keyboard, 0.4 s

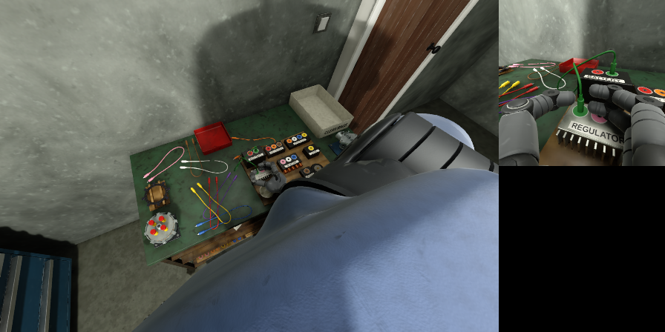R 33 841 503, -68 19 71, 73 5 68, 20, tips 0 -22 159, 15 21 160, -15 21 160. Base. Head -39 58. Camera 1743, 0 85 53, 100 0 0

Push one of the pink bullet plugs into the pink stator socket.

> a27 r49 s10 i7 q4 l15 z2 middle 0 1 0
